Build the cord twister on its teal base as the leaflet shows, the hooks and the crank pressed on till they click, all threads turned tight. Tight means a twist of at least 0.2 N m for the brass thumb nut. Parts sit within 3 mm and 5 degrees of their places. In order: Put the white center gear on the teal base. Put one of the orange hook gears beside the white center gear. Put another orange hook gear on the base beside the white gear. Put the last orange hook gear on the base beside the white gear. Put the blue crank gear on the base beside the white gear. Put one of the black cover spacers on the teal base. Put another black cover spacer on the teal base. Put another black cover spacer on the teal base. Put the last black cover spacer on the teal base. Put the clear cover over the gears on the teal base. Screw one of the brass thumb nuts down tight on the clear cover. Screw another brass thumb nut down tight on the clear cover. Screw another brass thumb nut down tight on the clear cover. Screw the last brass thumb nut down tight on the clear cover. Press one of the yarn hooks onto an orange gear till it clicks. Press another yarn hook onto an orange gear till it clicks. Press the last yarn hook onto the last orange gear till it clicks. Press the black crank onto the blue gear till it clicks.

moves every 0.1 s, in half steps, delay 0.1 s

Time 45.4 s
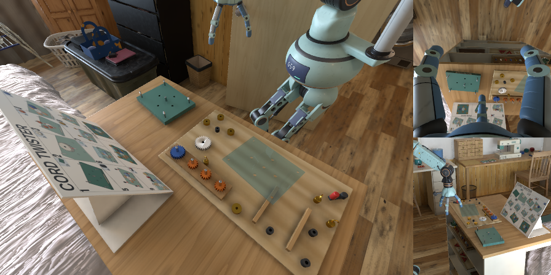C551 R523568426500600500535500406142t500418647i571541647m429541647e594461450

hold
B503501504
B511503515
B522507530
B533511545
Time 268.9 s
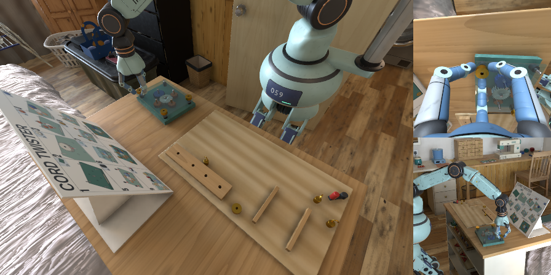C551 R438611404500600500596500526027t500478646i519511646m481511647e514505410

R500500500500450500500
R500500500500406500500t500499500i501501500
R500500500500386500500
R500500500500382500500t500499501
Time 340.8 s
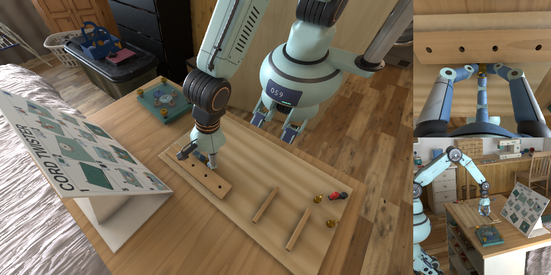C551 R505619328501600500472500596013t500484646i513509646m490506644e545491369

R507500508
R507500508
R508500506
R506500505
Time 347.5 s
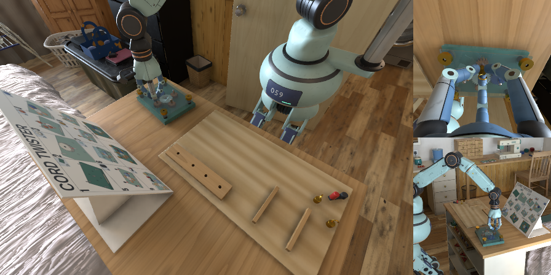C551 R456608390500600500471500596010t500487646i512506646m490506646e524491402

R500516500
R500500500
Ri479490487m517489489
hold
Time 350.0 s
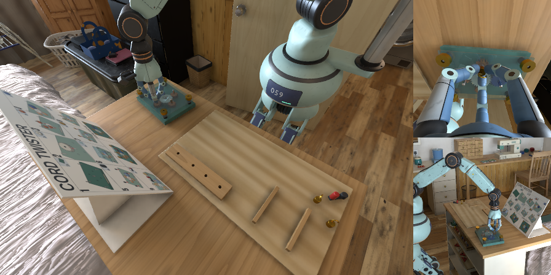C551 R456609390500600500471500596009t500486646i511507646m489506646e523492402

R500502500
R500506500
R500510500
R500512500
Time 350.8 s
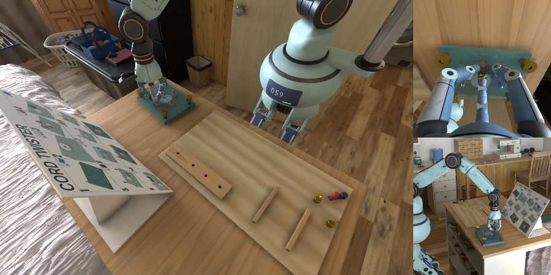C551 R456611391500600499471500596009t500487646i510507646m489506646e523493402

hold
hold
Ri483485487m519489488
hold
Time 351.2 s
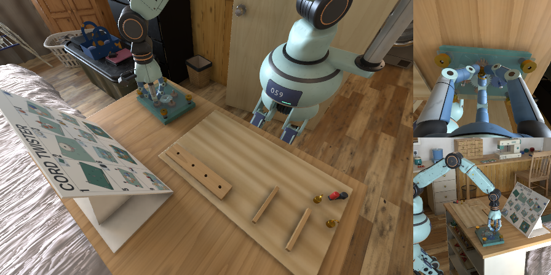C551 R456610391500600500471500596009t500487646i510507646m489506646e523493402

hold
Rt500517491i482485487
R501504498t500526483i471480475m530482475
Rt500532476i465476464m537478464
R501506498i464476463
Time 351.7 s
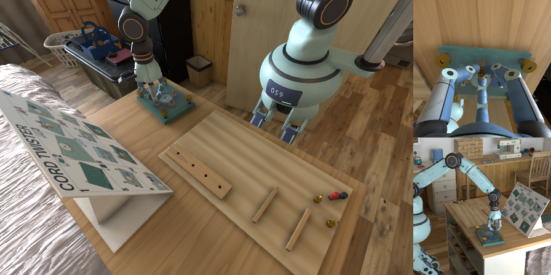C551 R456610391500600499471500596008t500487646i510506646m490506646e523492402

R500510500
R500514500
R499516497
R499520497
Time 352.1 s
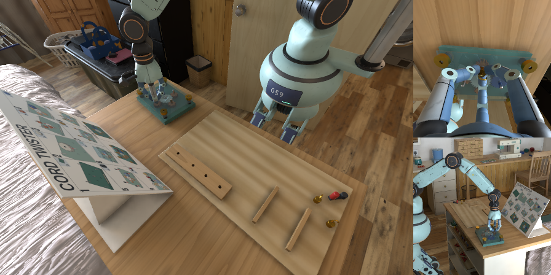C551 R457611391500600499471500596008t500488645i510507645m490507646e523493402

R498522499
R498522499
R497524496t500530479i465477465m537478464
hold
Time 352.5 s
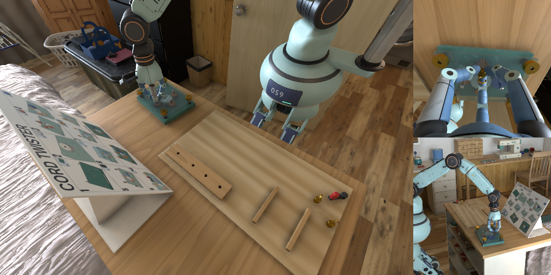C551 R457612391500600500471500596007t500488645i507508644m490507645e522493402

hold
Rt500527481i470478470m535479468
Rt500513493i485488489m518489489
Rt500499500i501499500m500500501
R497516496t500497500i503500500m498501500
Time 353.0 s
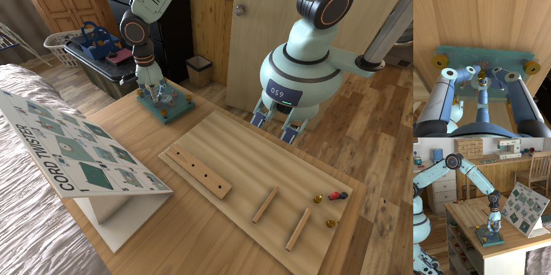C551 R457612391500600500471500596010t500487645i505511644m489508645e522494402

R497506496t500496500i505501501m497502501
R499490497i503500500
R499464497i502500500m498501501
R504440497t500501500m499500500
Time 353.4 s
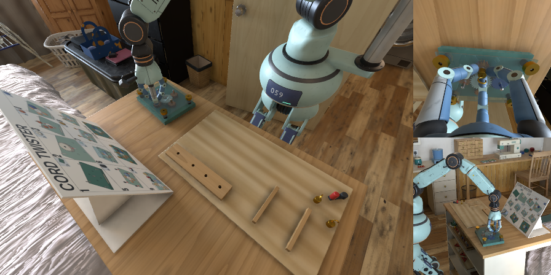C551 R456609390500600500471500596016t500483645i509512645m486510646e524492402

R520430485
R542432467t500498501i505500501m497501500
R566454445500498500500t500496501i507499501m496501500
R586476430501496498500i507499502
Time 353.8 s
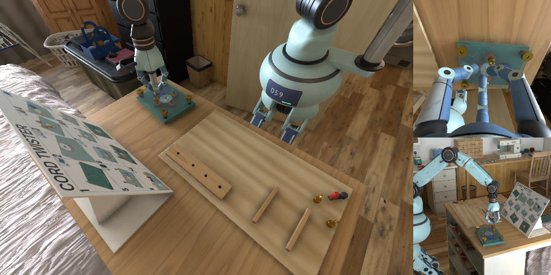C551 R465596383499600499470500595020t500482645i513512645m484510646e534481400

R593492425501494498500t500497501m498500501
R595498421501494498500
R594500423501492498500i502499500
R596500424498492499500
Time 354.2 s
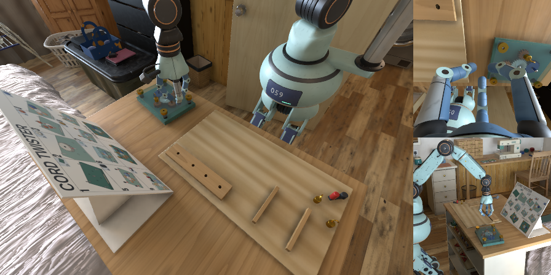C551 R486595367500600501465499594025t500479646i517511647m482510647e546474394

R597500422498492499500i501500500
R594500423499492497500
R594502423499492497500
R593500425498492499500
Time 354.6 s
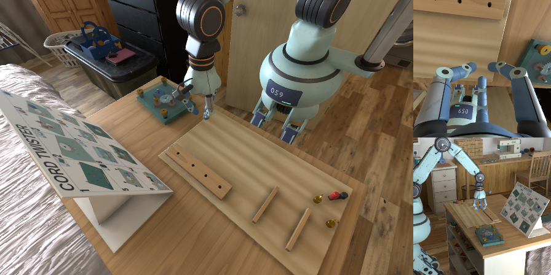C551 R507595350500600500460500591025t500479646i518511646m482510647e556470388

R594500423498492499500
R595500421501492498500
R594500423501492498500
R597500422499492497500
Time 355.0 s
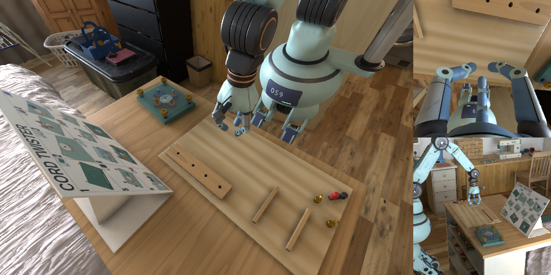C551 R528595334499600501454499589025t500479646i518511646m482510647e564469382

R597500422498492499500
R594500423498492499500
R594500423499492497500
R594502423499492497500
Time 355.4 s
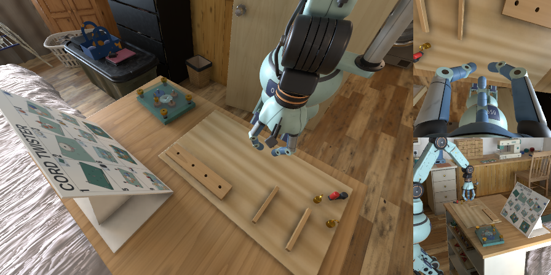C551 R547594319499600500449499586025t500479646i518511646m482510647e570470377

R594504423498492499500
R592508422498492499500
R584524429499492497500
R572540441499492497500
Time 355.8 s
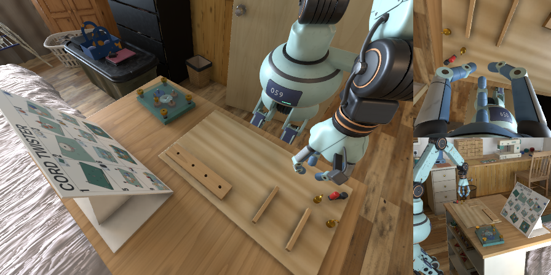C551 R568596302499600501444499583025t500479646i518511646m482510647e578474367

R550552460498494499500
R528556478498496499500
R511548490
R504534497
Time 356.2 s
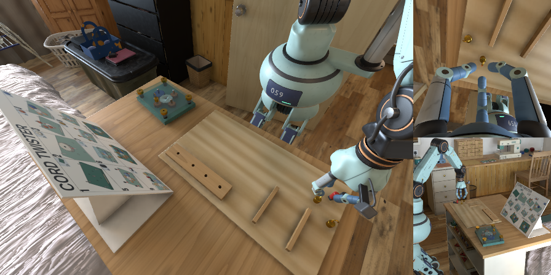C551 R577608295500600500441500581025t500479646i518511646m482510647e582483356

R500518500
hold
hold
hold
R496506503
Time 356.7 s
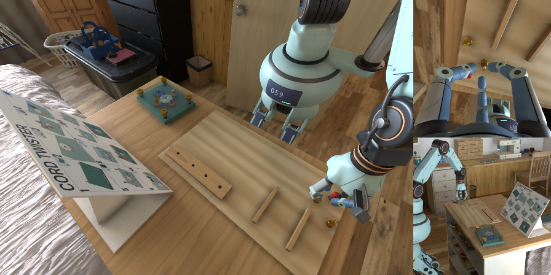C551 R577610295500600500441500581025t500479646i518511646m482510647e582484355

R496512505
R496522505
R498530504
R499532502
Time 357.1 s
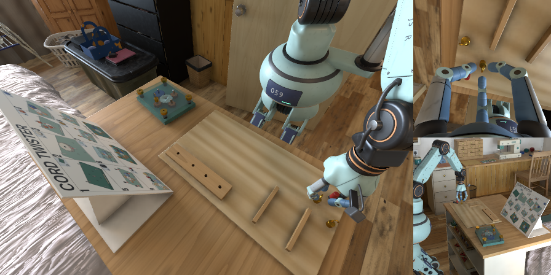C551 R577614295500600500441500581025t500479646i518511646m482510647e581487353

R500528500
R500520500
R500512500
R500506500
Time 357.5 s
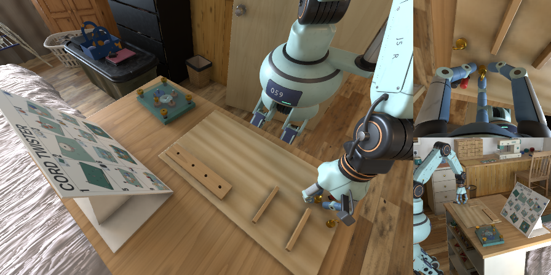C551 R577619296500600500441500581025t500479646i518511646m482510647e581489351

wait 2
R500500500m499501500
R498496499t500505500i496498500m504498500
hold
R500498500t500505500i496497500m505497500
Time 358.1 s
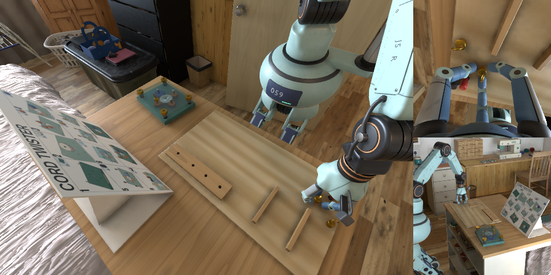C551 R577619296500600500441500581021t500482646i517510647m484510647e580489351

Rt500505500i496497500m505497500
Rt500505500i496497500m505497500
Rt500501500i495498500m501499500
Rt500504498i495497497m506496496
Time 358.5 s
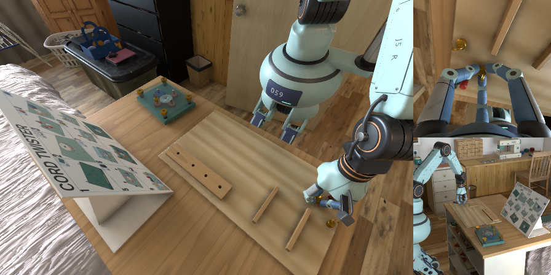C551 R577619296500600500441500581013t500486647i513507647m487507648e581489351

Rt500510494i488493492m514492491
R500500500t500512494i486492491m516491491
R500488500
R500474500m514492492
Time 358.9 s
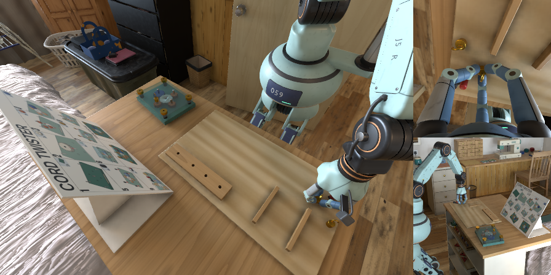C551 R577619296500600500441500581010t500487646i512507646m489507646e581489351

R500454500
R496438503
R483424516500498500500
R465418532500496500500
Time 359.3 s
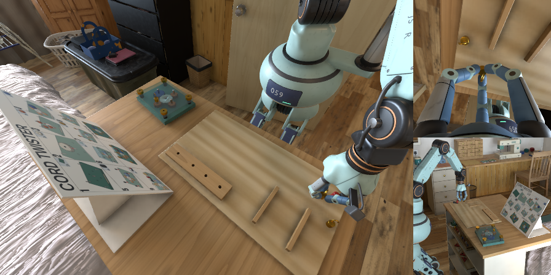C551 R576607296500600500441500580010t500487646i512507646m489507647e581481359

R441432554500494500500t500511494i486492492m515491491
R423456570502492501500t500513493i484491490m517489489
R414478579502490501500t500514492i482490488m518488487
R410494581502490501500t500515492i481489488m519488487
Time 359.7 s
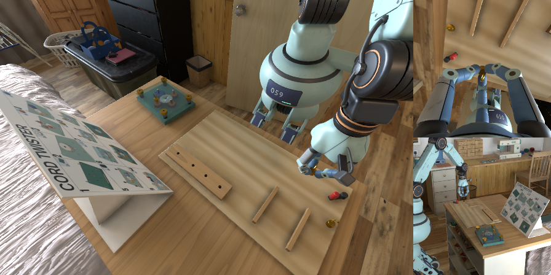C551 R562595309500600499437501577010t500487646i512507646m489507647e576471372

R408500582502490501500i482489488
R408502582502490501500
R410500583502490501500
R410500583502490501500
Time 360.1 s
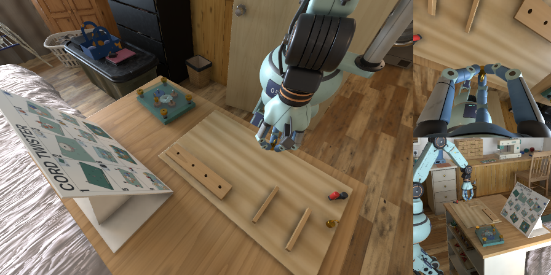C551 R542594326500600499431501572010t500487646i511506646m489506646e569468381

R408500582502490501500
R408502582502490501500
R409502581501490503500
R408500582501490503500
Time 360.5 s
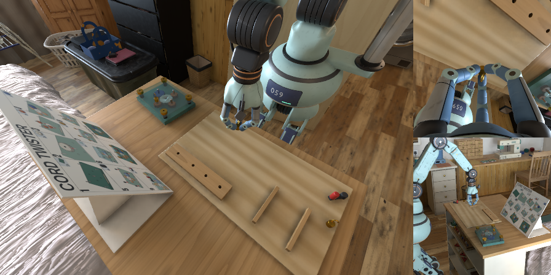C551 R522595344501600499425501567010t500487646i512506646m489506646e561467388

R410500583502490501500
R408500582502490501500
R408500582502490501500
R410502581502490501500
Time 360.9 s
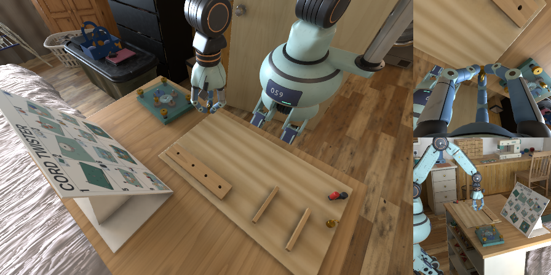C551 R504594360501600499421501562010t500487646i512506646m489506646e555469392

R408502582501492503500
R410504581501492503500
R415508577501492503500
R423518570
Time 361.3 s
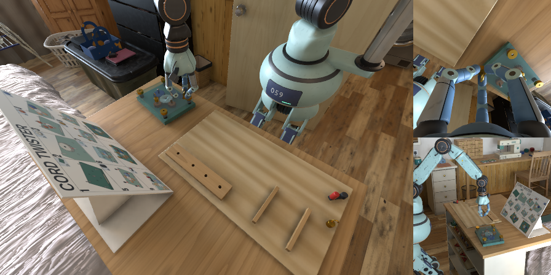C551 R484595378501600499417501556010t500487646i512506646m489506646e544473398

R443532550502498501500
R466544530
R485540513
R496530503t500510495i488493493m513491492
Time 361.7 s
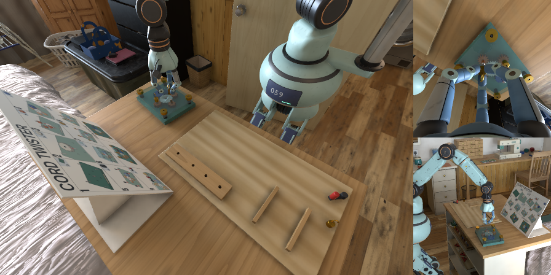C551 R471601389501600499416501554010t500487646i512506646m489506646e534480402

R501516498
hold
Rt500511494
R500500500
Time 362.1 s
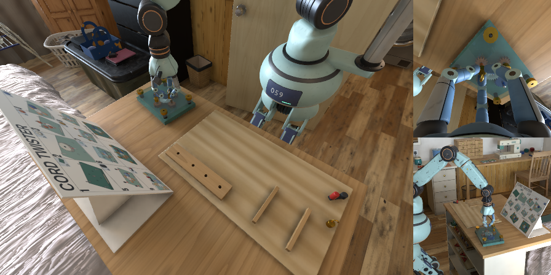C551 R471605390500600500416500554010t500487646i512506646m489506646e532482402

hold
R503502504
R505502504
R505506504
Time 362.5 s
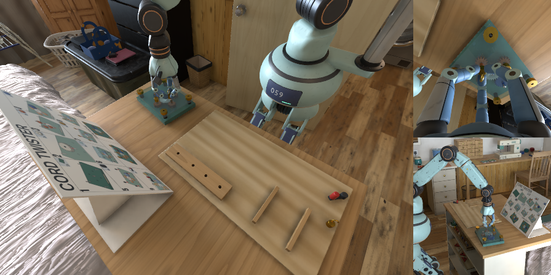C551 R471606390500600500416500554010t500487646i512506646m489506646e532482402

R501510503
R500510500
R500510500
R500512500
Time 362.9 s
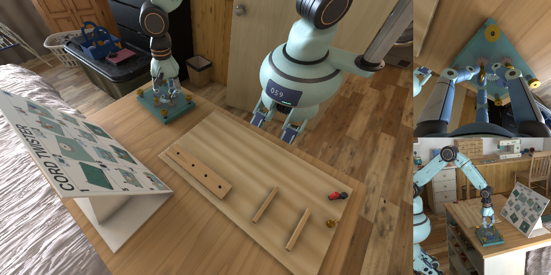C551 R471608390500600500416500554010t500487646i512506646m489506646e531483402

R500512500
R500510500
R500510500
R500510500
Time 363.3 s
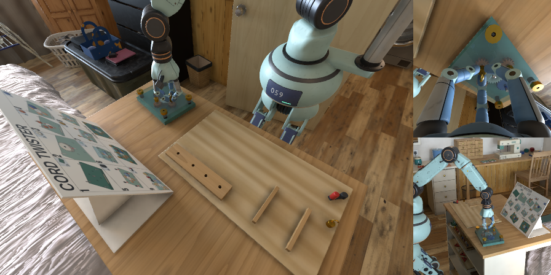C551 R471610390500600500416500554010t500487646i512506646m489506646e530484401

R500512500t500513493i486492492m515490490
R500512500t500514493i484491491m517489489
R500498500t500516491i483489489m519488487
Rt500515492i483490489
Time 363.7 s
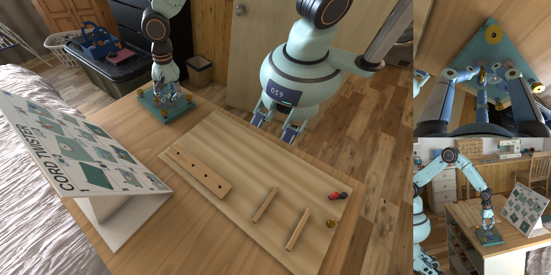C551 R471611390500600500416500554010t500487646i511506646m488506646e530484401

hold
Rm520489487
R500500500
hold
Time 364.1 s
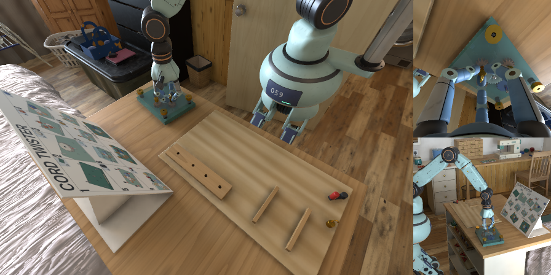C551 R471610390500600500416500554010t500487646i512506646m488506646e530484401

Rt500520488i476487483m525485481
Rt500523486i473485480m528484478
R500502500i472485479m529483477
R500506500
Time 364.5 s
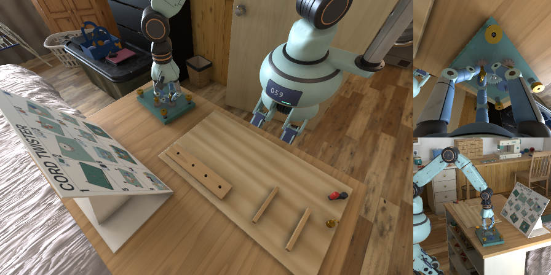C551 R471610390500600500416500554009t500488645i511506646m489506646e530484401

R500508500
R500510500
R502514501t500525484i470484475m533481472
R502516501t500528481i467482471m536479467
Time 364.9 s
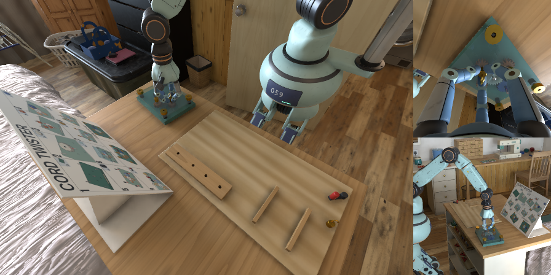C551 R471611390500600500416500554008t500488645i511505645m489506646e530485401

R500520500t500530478i464481467m538478462
R500520500
R502522501i464481466m538479463
hold
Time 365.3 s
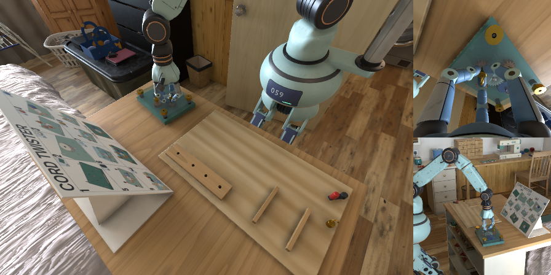C551 R471612390500600500416500554007t500489644i511504644m489506645e529485401

R498502499
hold
hold
R500502500t500527481i461489467m532472465
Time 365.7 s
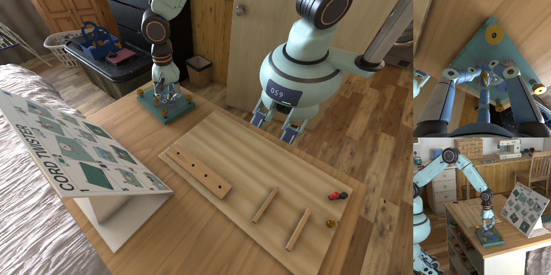C551 R472612391501600500416501554004t500493642i506492639m496513644e529485401

Ri469494474m529472467
hold
Rt500520486i474494479m526478474
Rt500508496i489498494m510490493
R493502497t500499500i501500500m499500500
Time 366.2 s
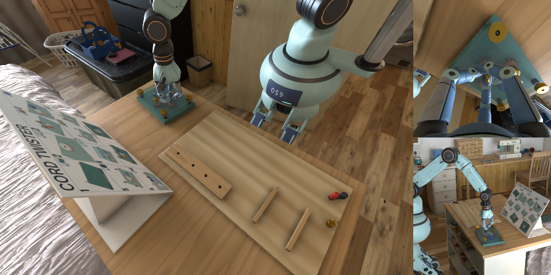C551 R472612391501600500416501554005t500493642i507491640m498513644e530485401

Rt500497500i503502500m497501500
R493500497t500496500i503504500m496502500
R496490498
R498476499t500499500
